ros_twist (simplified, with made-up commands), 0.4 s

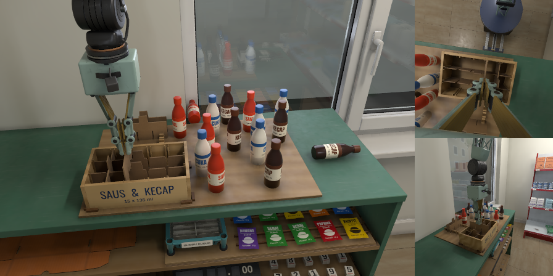R 674 -109 149, 0 0 -100, 0 100 0, 2. Base. Camera -77 -256 647, 83 -7 -55, -10 -99 -2

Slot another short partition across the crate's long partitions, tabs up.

twist: {linear: {x: 0.003, y: 0.000, z: -0.102}, angular: {x: 0.00, y: 0.00, z: 0.00}}
gripper: {position: 0.000}
cmd_vel: {linear: {x: 0.000, y: 0.000}, angular: {z: 0.000}}
